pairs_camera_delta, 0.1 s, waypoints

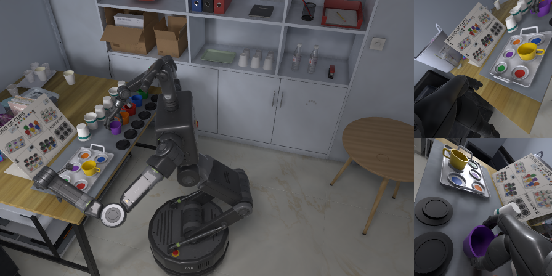R -562 -74 2039, 1 75 66, -79 41 -45, 63, tips 16 9 125, 24 87 125, 6 87 125, -10 40 64, -21 39 57. L -686 243 1489, 1 75 67, 68 48 -55, 96, tips 15 12 123, 21 -106 124, 4 -106 125, -13 -107 122, -28 -104 102. Base. Camera 2094, -1 -75 -66

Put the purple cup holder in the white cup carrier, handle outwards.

R: position x=+0 y=-1 z=-1 grip=-17 thumb thumb_x=+2 thumb_y=+34 thumb_z=-6 index index_x=-1 index_y=-19 index_z=-1 middle middle_x=+0 middle_y=-20 middle_z=-4 ring ring_x=+0 ring_y=+0 ring_z=-3 little little_x=+1 little_y=+1 little_z=-1 | L: position x=+0 y=+0 z=+0 rotation rx=+0.0 ry=-0.4 rz=-0.1 | base forward=+0 left=+0 turn_left=+0.0
